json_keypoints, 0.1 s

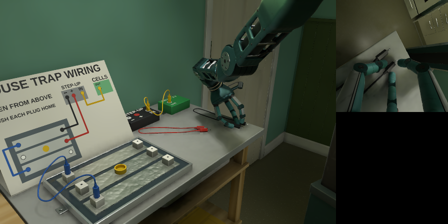R 456 -203 21, -62 -17 -76, -60 74 32, 29, tips 0 -21 152, 21 12 153, -20 11 152. Camera -305 535 510, 80 -45 -40, -50 -87 0
{"arm": {"points": [531.1, -181.9, 112.8, 470.9, -220.4, 13.5, 441.9, -184.7, 29.0], "thumb": [0.0, -21.3, 151.9], "index": [20.7, 11.9, 152.8], "middle": [-19.5, 11.3, 152.3]}}

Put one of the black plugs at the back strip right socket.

{"arm": {"points": [531.3, -181.4, 109.4, 471.5, -220.0, 9.6, 441.8, -183.4, 25.7], "thumb": [0.0, -22.3, 152.9], "index": [19.1, 11.0, 152.9], "middle": [-19.1, 11.2, 152.6]}}
